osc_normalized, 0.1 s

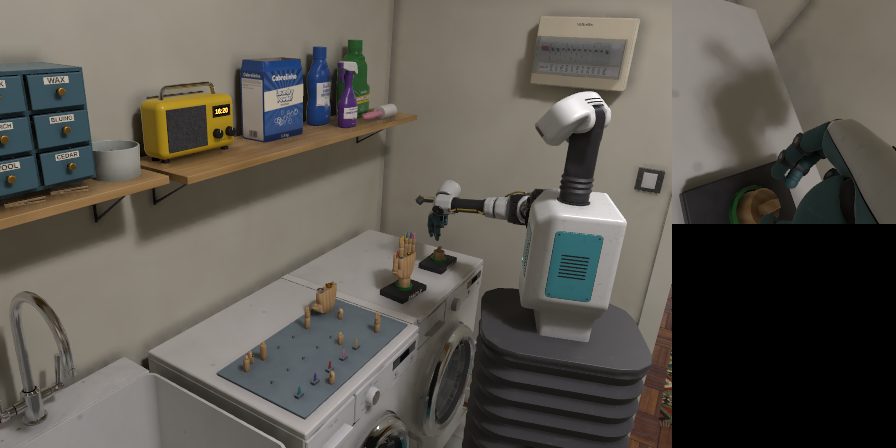R 317 -782 984, -8 4 -100, 36 -93 -7, 31, tips 15 24 124, 24 70 125, 6 70 125, -10 41 66, -21 39 60. Base. Camera 218 1227 1761, 22 -91 -35, -97 -25 3

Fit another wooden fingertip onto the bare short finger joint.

[0.087, 0.079, 0.011, 0.022, 0.020, -0.008, 0.63, 0.000, -0.006, 0.002, 0.000, 0.000, 0.000, 0.000, 0.000, 0.000, 0.000, 0.000, 0.000, 0.000, 0.000, 0.000, 0.000, 0.000, 0.000]
